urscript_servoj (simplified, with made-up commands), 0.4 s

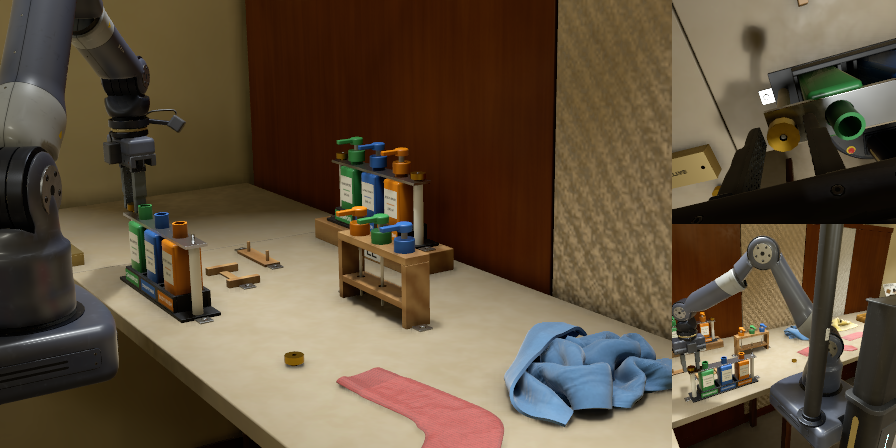R joints -53 42 79 0 59 -129, 361 393 138, 0 -1 -100, 4 -100 1, 37. Torso joints 494. Base. Camera -243 -1394 549, 48 85 -24, 87 -50 -3
servoj([-0.9177, 0.7319, 1.3757, -0.0038, 1.0364, -2.2581])
rq_move(169)
set_torso([0.494])
set_base([0.000, 0.000, 0.0000])

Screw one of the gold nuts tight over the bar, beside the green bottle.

servoj([-0.9154, 0.7283, 1.3822, 0.0031, 1.0290, -2.5915])
rq_move(255)
